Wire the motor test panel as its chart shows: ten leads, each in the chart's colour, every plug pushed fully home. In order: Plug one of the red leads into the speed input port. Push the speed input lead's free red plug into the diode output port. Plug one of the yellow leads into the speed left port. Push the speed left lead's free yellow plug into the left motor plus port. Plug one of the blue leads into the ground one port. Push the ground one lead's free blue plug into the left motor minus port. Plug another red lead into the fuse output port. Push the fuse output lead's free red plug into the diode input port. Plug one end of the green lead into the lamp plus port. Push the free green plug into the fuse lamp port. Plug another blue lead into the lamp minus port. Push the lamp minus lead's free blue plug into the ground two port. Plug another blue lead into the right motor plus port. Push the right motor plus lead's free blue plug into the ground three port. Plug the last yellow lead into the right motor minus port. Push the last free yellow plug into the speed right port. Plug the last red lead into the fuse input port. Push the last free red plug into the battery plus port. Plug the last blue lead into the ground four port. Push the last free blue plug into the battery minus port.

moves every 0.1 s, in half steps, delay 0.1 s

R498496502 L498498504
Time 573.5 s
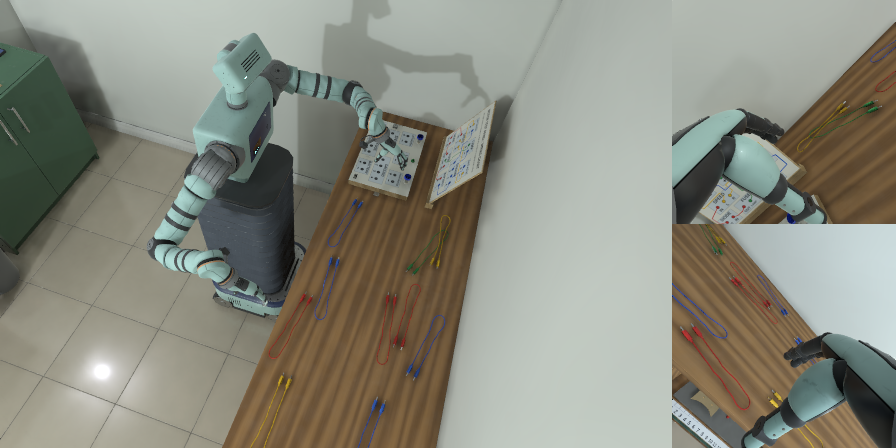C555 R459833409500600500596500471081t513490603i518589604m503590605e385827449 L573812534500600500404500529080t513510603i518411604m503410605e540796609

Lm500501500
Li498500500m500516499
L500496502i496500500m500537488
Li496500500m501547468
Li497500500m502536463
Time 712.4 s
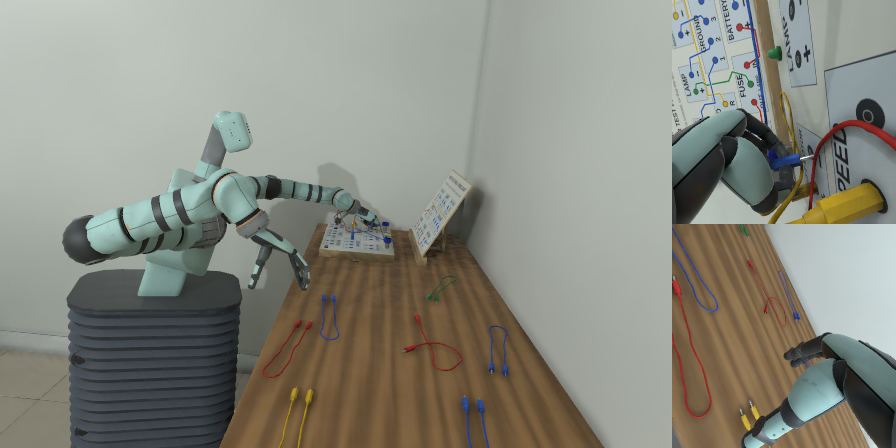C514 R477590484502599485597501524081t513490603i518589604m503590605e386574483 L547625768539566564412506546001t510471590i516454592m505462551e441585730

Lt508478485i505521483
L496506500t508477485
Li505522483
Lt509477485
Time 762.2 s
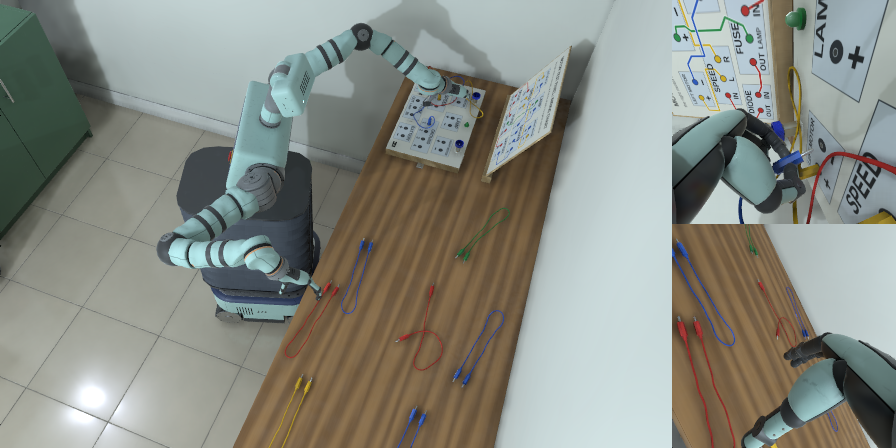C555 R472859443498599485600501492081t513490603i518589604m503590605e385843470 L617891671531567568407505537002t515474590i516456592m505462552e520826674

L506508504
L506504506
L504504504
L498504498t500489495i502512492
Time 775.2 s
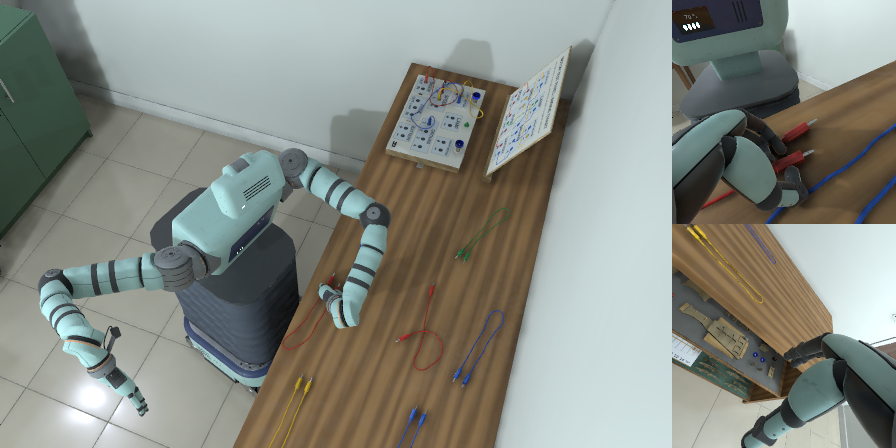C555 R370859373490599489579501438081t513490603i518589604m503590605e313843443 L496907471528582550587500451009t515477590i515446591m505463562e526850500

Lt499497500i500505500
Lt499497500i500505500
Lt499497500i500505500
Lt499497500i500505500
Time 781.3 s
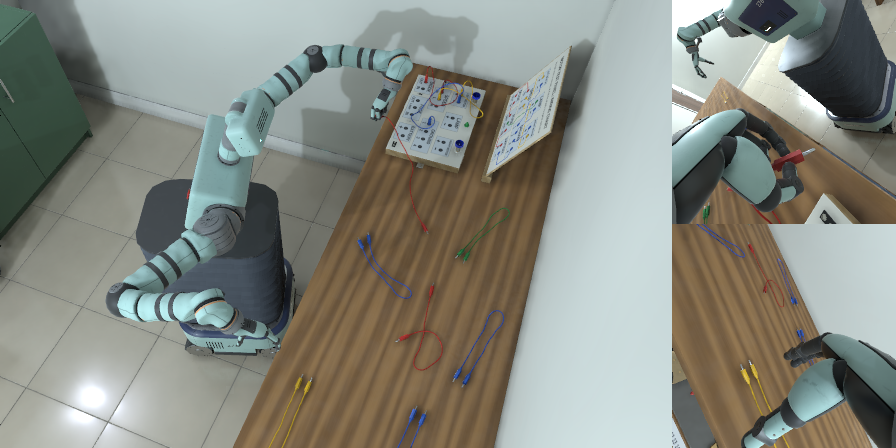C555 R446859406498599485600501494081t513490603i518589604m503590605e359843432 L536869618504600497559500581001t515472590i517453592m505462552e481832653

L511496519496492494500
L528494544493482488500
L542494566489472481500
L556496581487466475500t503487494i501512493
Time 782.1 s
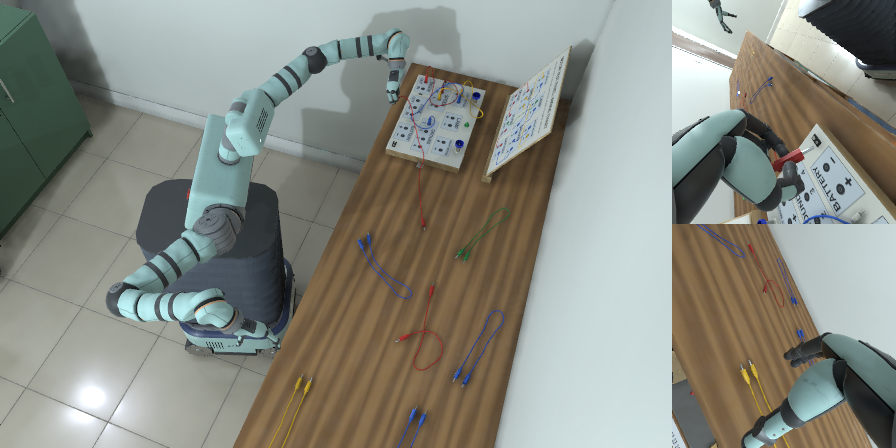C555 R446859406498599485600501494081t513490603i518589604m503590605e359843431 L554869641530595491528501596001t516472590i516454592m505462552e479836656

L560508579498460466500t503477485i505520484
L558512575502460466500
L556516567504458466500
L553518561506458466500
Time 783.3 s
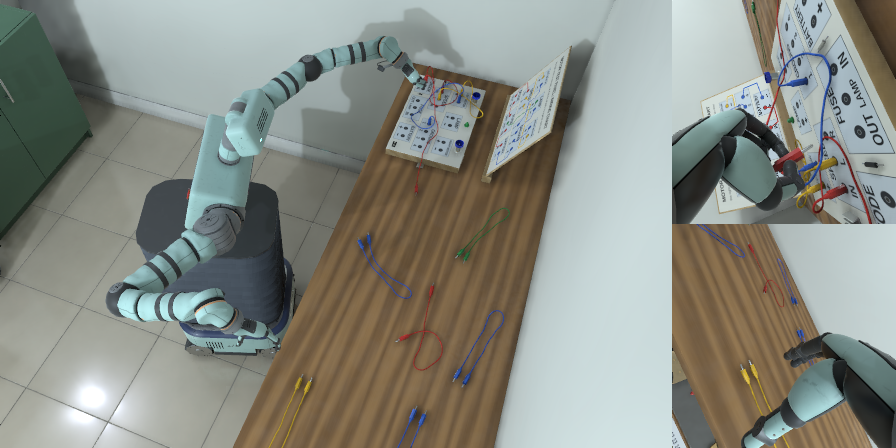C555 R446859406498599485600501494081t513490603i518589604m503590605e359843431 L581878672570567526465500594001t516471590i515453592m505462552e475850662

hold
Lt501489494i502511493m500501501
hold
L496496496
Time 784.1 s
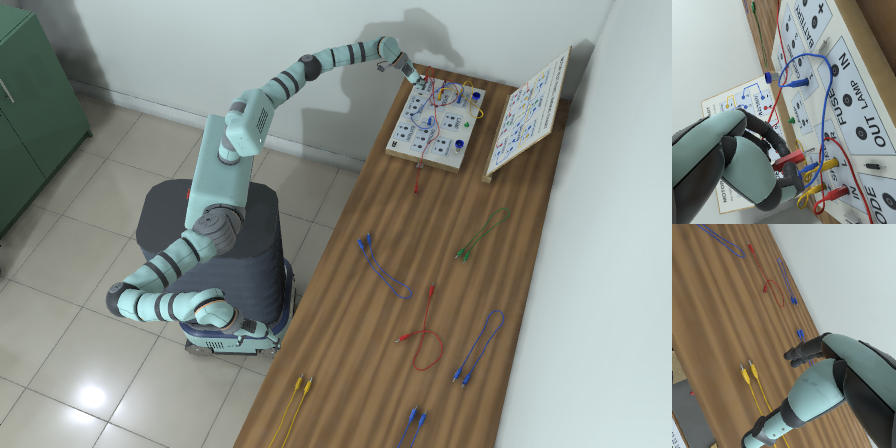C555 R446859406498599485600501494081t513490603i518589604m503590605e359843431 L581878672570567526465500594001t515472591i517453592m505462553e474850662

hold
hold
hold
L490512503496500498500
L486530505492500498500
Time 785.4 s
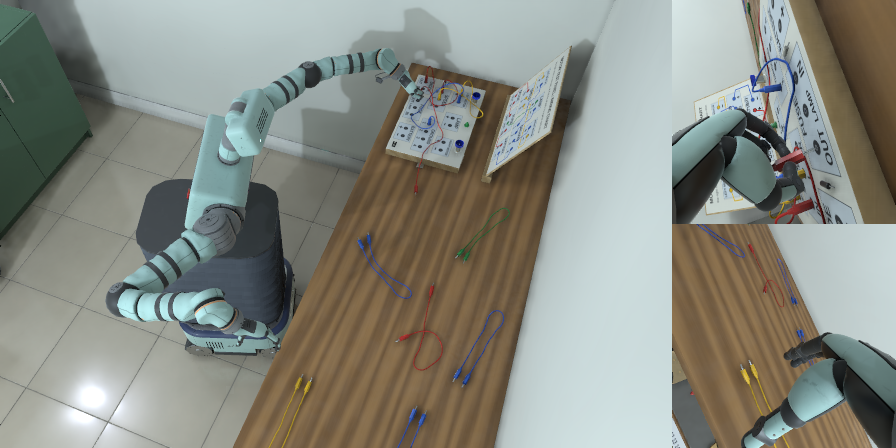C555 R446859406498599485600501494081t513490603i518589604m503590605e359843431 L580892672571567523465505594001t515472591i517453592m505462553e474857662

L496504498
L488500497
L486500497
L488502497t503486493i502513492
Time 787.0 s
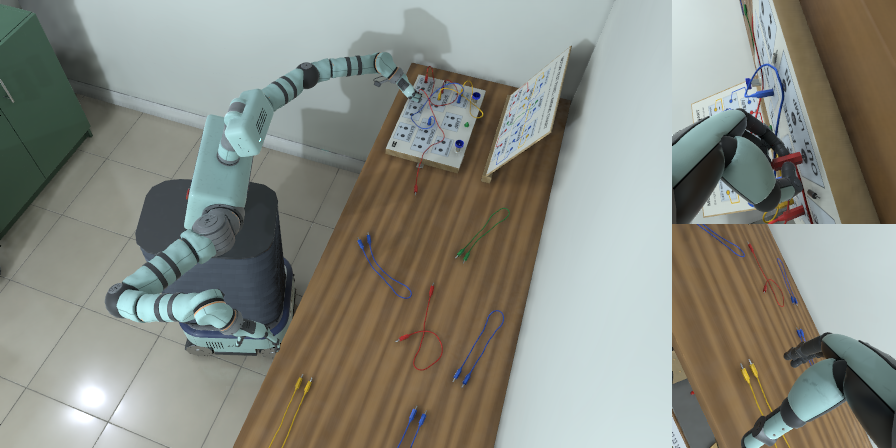C555 R446859406498599485600501494081t513490603i518589604m503590605e359843431 L578896672571566523465505594001t514471590i515453592m505462553e472860663

L498516508
L498518506t504478485
L500516504
L500512502
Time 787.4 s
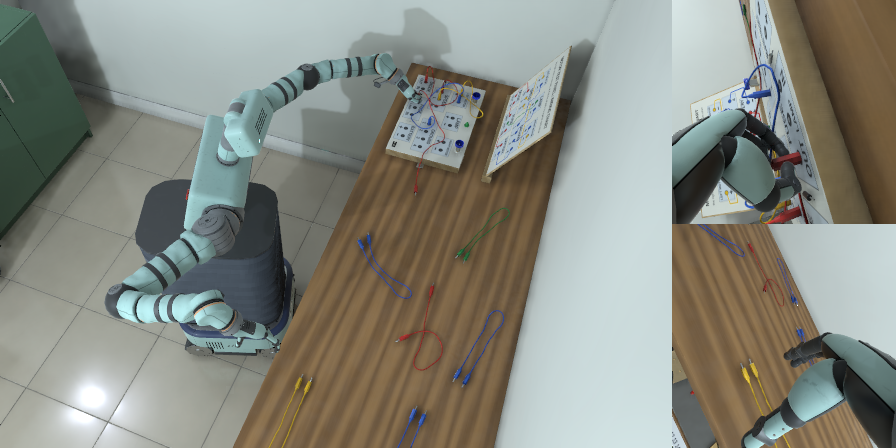C555 R446859406498599486600501494081t513490603i518589604m503590605e359843431 L578897672571566523465505594001t513471590i515452593m505462553e473860662

L498506502
L498506504
hold
hold
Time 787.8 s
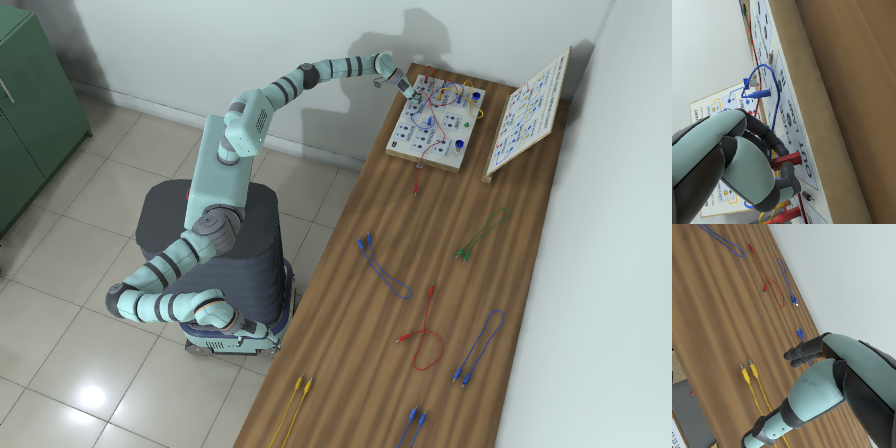C555 R446859406498599485600501494081t513490603i518589604m503590605e359843431 L578897672571567523465505593001t513470590i515452593m505462553e472860663

L498502502t503488494i503513492
L496500502t500499500i500501500
Lt500501500i500499500
Lt500502500i500498500
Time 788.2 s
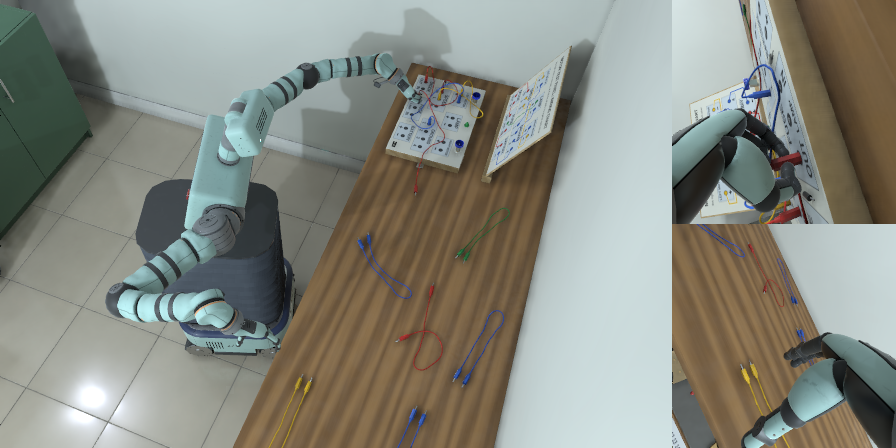C555 R446859406498599485600501494081t513490603i518589604m503590605e359843431 L578897671571567523465505594001t513471590i515452593m505462553e472860663

L498500500t500502499i500499499
L498494500t500503500i500498500
L488480495t500508500i499491499m500501504
L479462485498500498500t501507501i499490499m500500505
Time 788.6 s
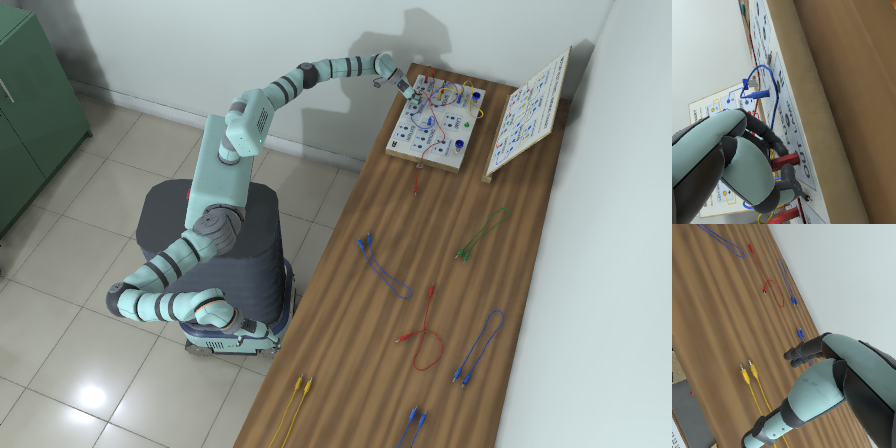C555 R446859406498599485600501494081t513490603i518589604m503590605e359843431 L578897672571567523465505594005t513473590i515449593m505462553e472860664

L468442468494500496500t501504501i499494499m500500505
L461430448490500491500t501501500i500499499m500500505
L462434426481498483500m500500504
L467442410467496474500i500501500m500500504
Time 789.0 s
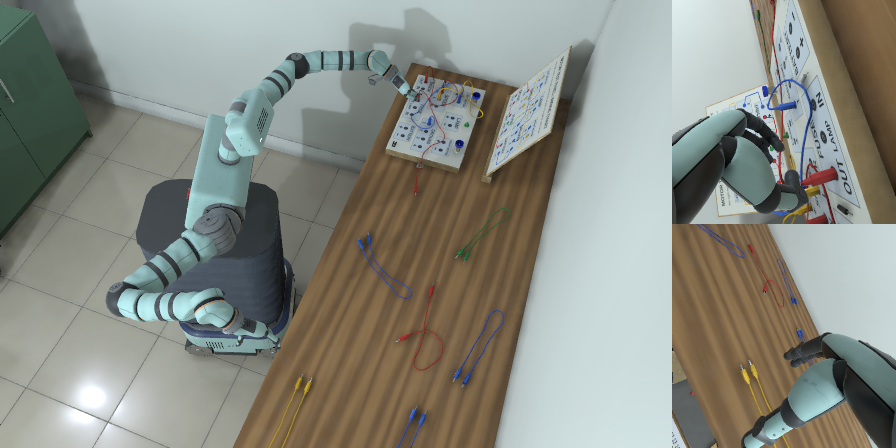C555 R446859407498599485600501494081t513490603i518589604m503590605e359843432 L572886665573565521464509593014t513479591i514441592m505463558e461853671

L473452402459492472500m500500502
L480460399457488476500
L484466395455486482500
L486472393453484485500
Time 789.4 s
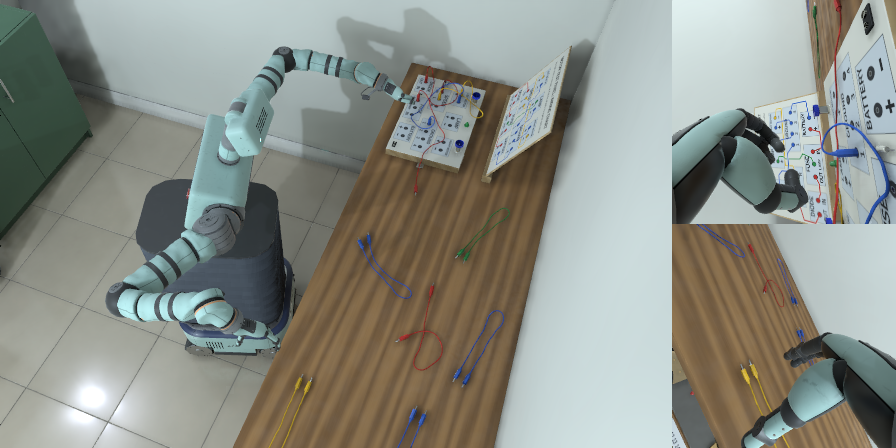C555 R446859406498599485600501494081t513490603i518589604m503590605e359843431 L567875643583554511463541583014t514479590i514442592m505463562e452851675

L490476391452484491500
L492482391454482497500
L494486395456482504500
L493490403458484508500
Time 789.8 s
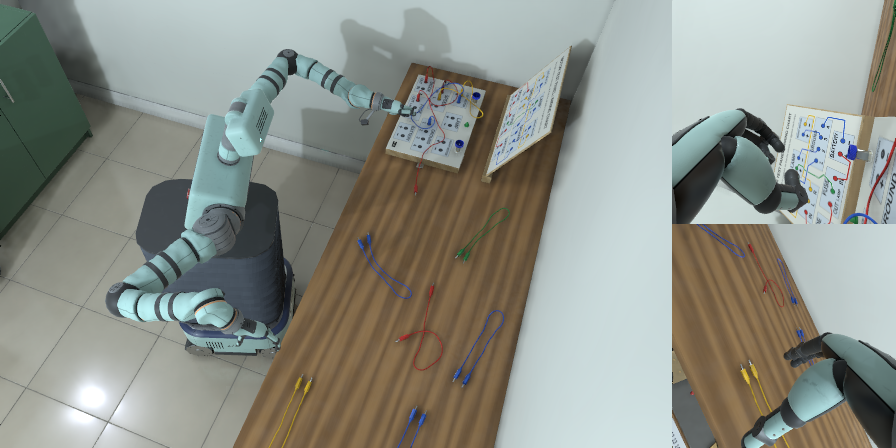C555 R446859406498599485600501494081t513490603i518589604m503590605e359843431 L565870619586551503456569557014t514479590i514442592m505463562e457853673

L494492424467488508500
L497494448478492507500
L497496474488496503500
hold
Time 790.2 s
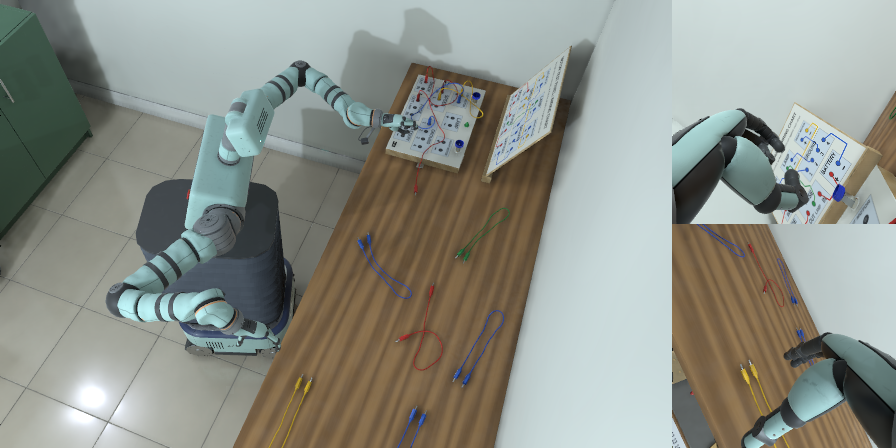C555 R446859406498599485600501494081t513490603i518589604m503590605e359843431 L564869601582557497447578533014t514479590i514442592m505463562e467861667

hold
hold
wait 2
L500498504
hold
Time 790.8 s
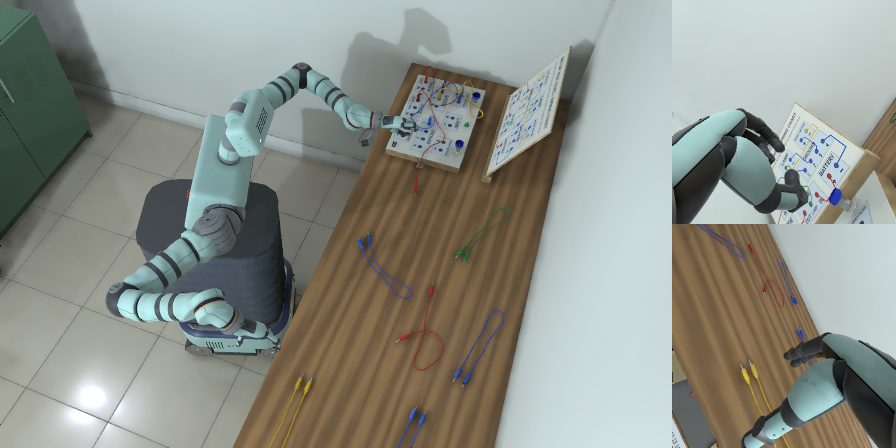C555 R446859406498599485600501494081t513490603i518589604m503590605e359843431 L564869600582557497447578532014t514479590i514442592m505463562e468862666

hold
hold
B500504500
B500514500
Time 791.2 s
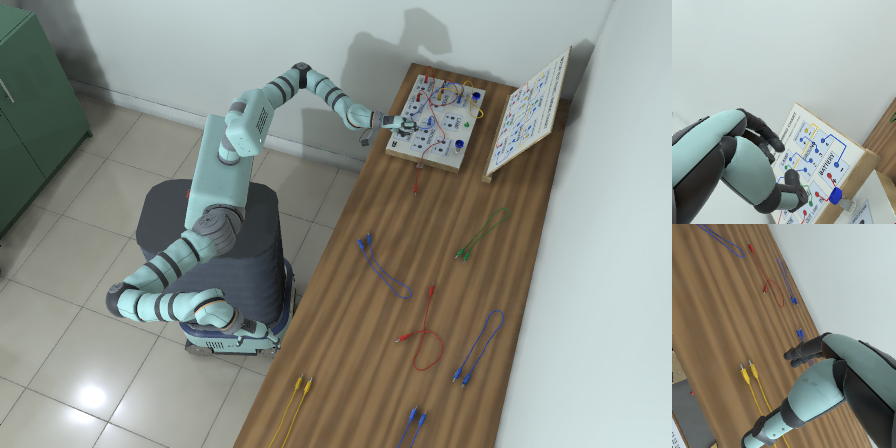C555 R446859406498599485600501494081t513490603i518589604m503590605e359843431 L564869601582557497447578532014t514479590i514442592m505463562e467862666

B500527500
B500540500
B500550500
B500556500
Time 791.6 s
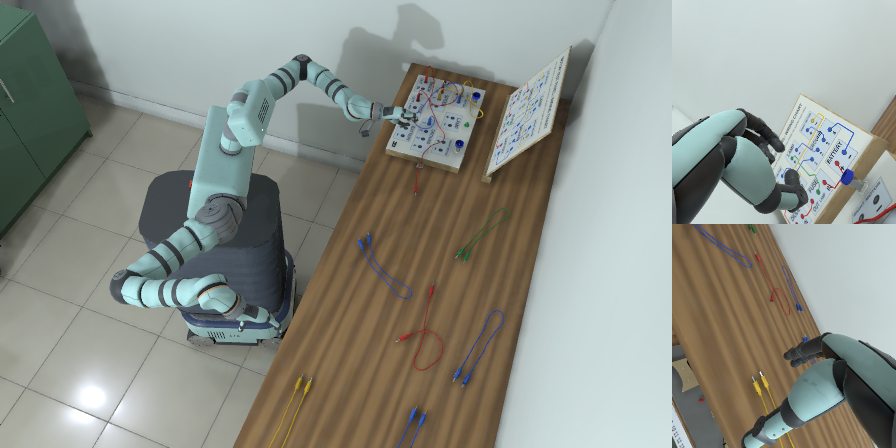C555 R447859420498599486600501494081t513490603i518589604m503590605e360842443 L565869614582557497447578532014t514479590i514442592m505463562e468862678

B499557500
B499555500
B500549499
B500539499
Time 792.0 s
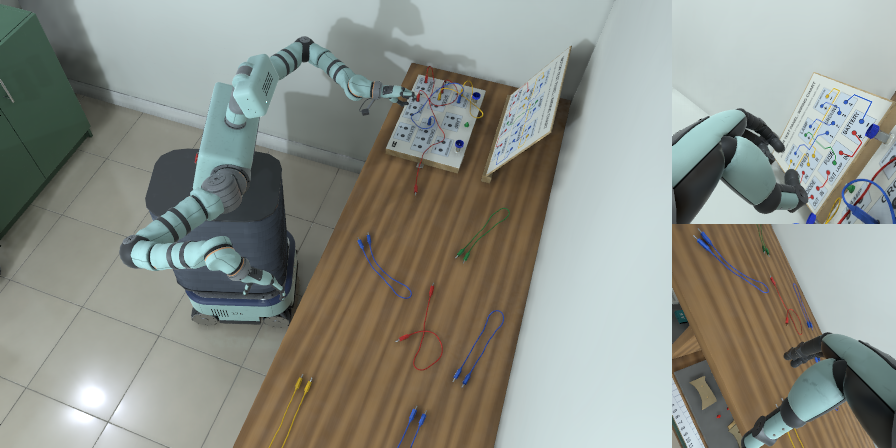C555 R448859446498599485600501494081t513490603i518589604m503590605e361843468 L566869640582557497447578532014t514479590i514442592m505463562e469862702

B500527500
B500513501
hold
hold
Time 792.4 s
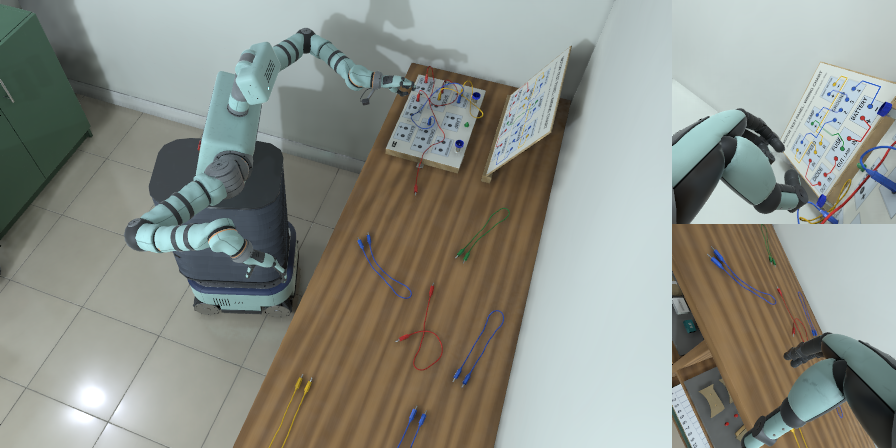C555 R448858456498599485600501494081t513490603i518589604m503590605e361843480 L567869650582557497447578532014t514479590i514442592m505463562e470862715

hold
hold
hold
hold
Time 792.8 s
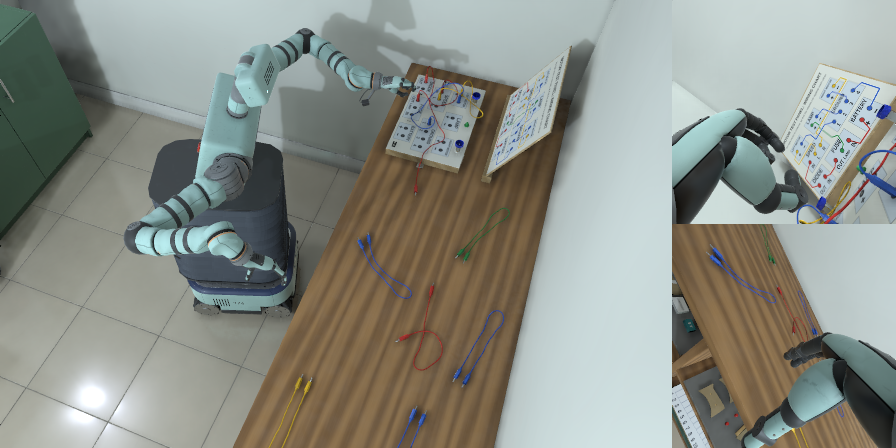C555 R448859455498599485600501494081t513490603i518589604m503590605e361843480 L566869649582557497447578532014t514479590i514442592m505463562e470862715

hold
L497496478492498504500
L499496454481494511500
L500498432471490518500
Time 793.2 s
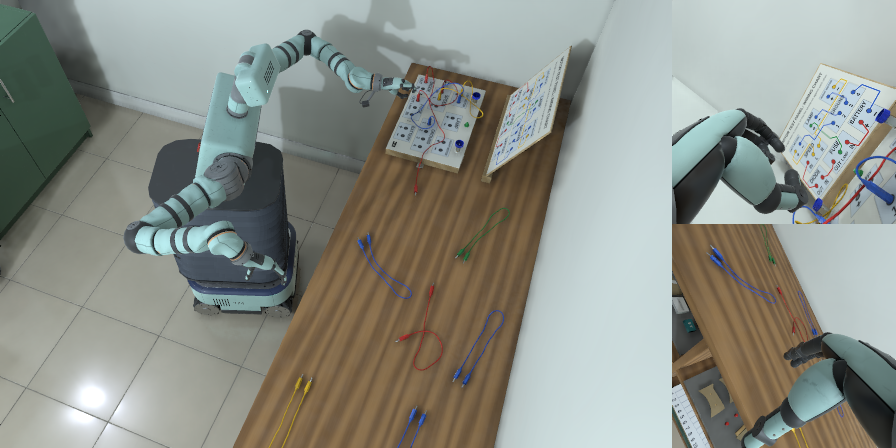C555 R448859455498599485600501494081t513490603i518589604m503590605e361843480 L566869646581559495444578528014t514479590i514442592m505463562e471863714

L501500414465490524500e560536437
L501502406462492530500e560530429
L499506406462496532500e554524425
L499508408466500534500
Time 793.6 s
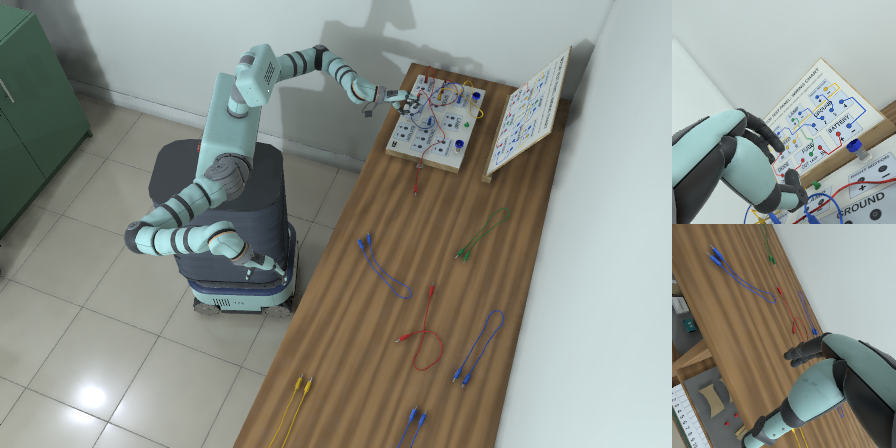C555 R448859455498599485600501494081t513490603i518589604m503590605e361843480 L567871626568571482428569503014t514479590i514442592m505463562e483870701

L501512412468502538500
L505516416470506538500
L504520418472510539500
L504526420472514539500e525496445
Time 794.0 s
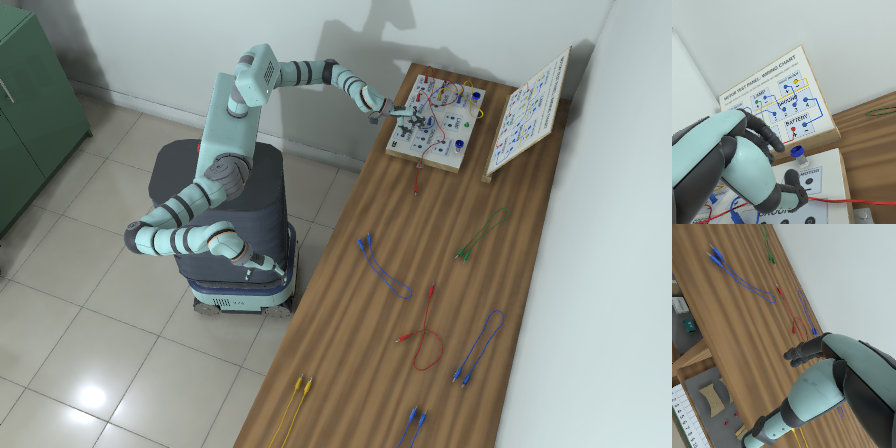C555 R448859455498599485600501494081t513490603i518589604m503590605e361843480 L567875605544581462411545491014t514479590i514442592m505463562e492873684

L504532424474518539500
L506540430476522539500
L506546436476524537500
L505552450478524529500
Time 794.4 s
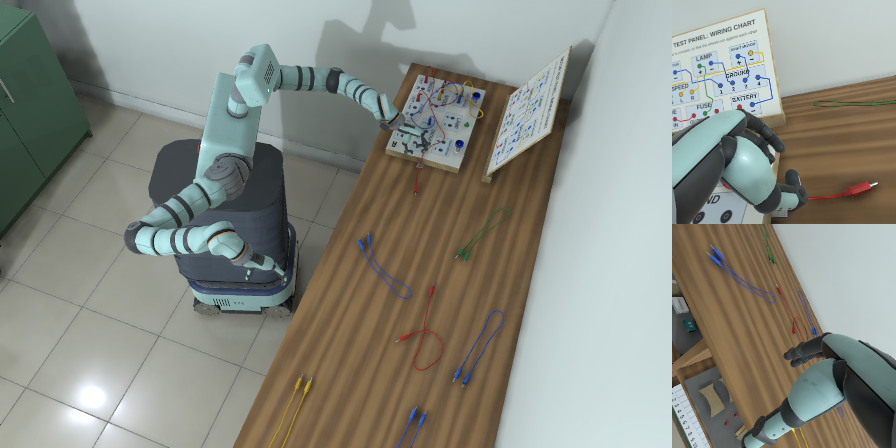C555 R448859455498599485600501494081t513490603i518589604m503590605e361843480 L568884587512581442401514499014t514479590i514442592m505463562e497873672

L504554462485522521500
L503546478491512512500
L500532492
L498516500
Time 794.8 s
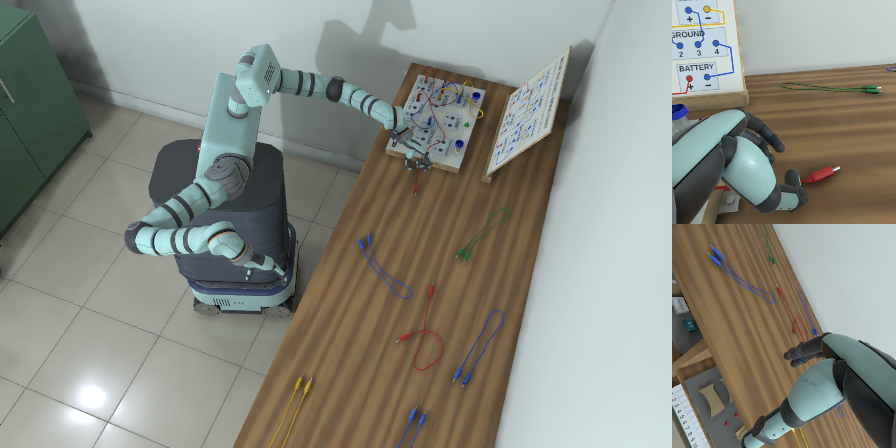C555 R448859455498599485600501494081t513490603i518589604m503590605e361843480 L568895579493575434401500511014t514479590i514442592m505463562e498876664

L498504502500500500500
L498498502
hold
L498500500t500502500i500498500
L495512480500496500500
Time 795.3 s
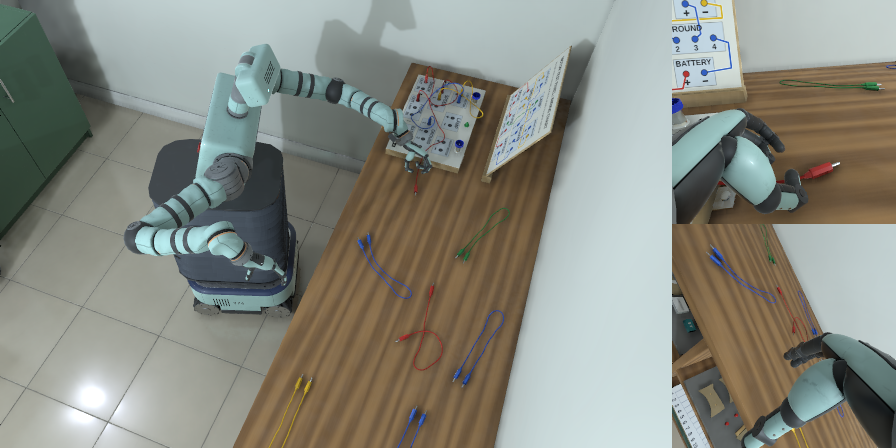C555 R448859455498599485600501494081t513490603i518589604m503590605e361843480 L568897578493575434401500511014t514479590i514442592m505463562e498878664

L492524458500494500500
L494526456
L496522466
L495518478
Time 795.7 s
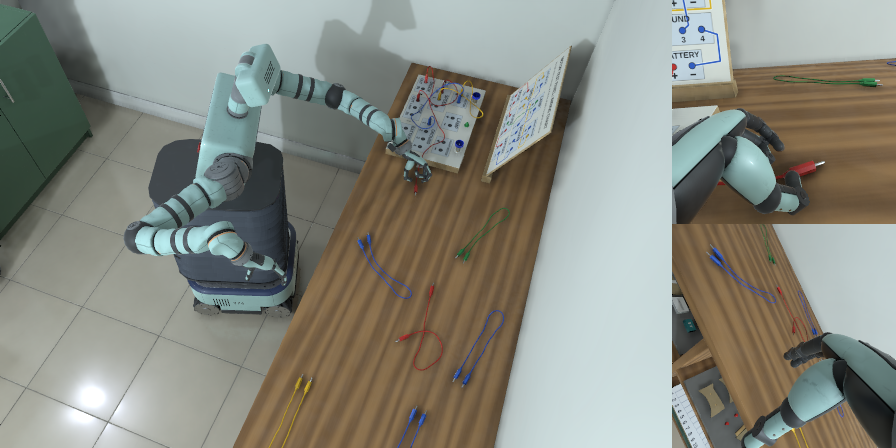C555 R448859455498599485600501494081t513490603i518589604m503590605e361843480 L567902571494575434400500509017t514481590i514440592m505463562e497880657

L495516488
L496512494
L498506498
L498502500
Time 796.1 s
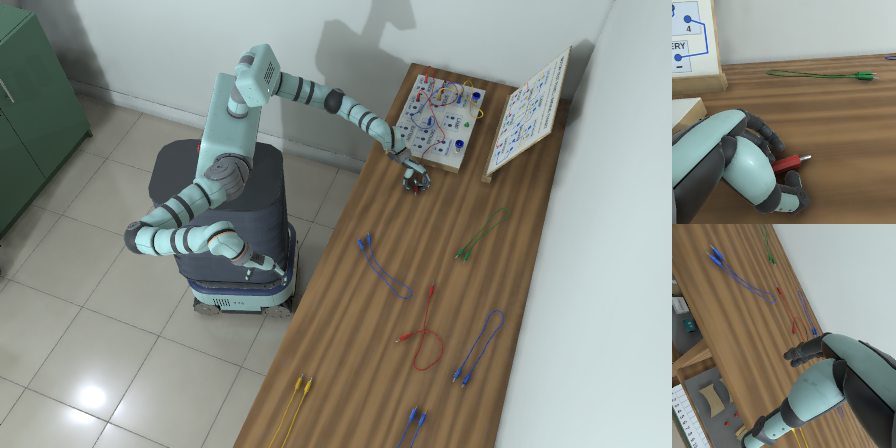C555 R448859455498599485600501494081t513490603i518589604m503590605e361843480 L567906567494575434400500509017t514481590i514440592m505463562e497881654

hold
hold
hold
Lt500498500i500503500
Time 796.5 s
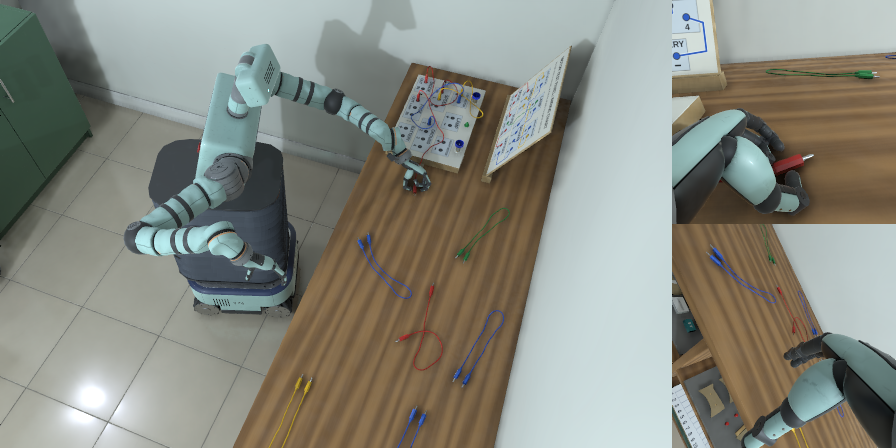C555 R448859455498599485600501494081t513490603i518589604m503590605e361843480 L567907567494575434400500509017t514481590i514440592m505463562e497882653

Lt501495500i501505500
hold
Li501505500
Li500505500
